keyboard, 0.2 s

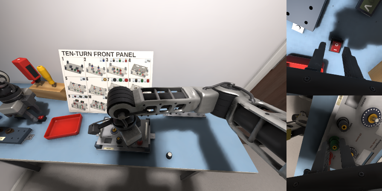R -53 404 167, 0 100 0, -54 0 84, 21. L -491 422 283, 0 100 0, -19 0 98, 34. Base. Head 0 46. Camera 469, 0 72 70, 100 0 0

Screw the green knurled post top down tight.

R> q24
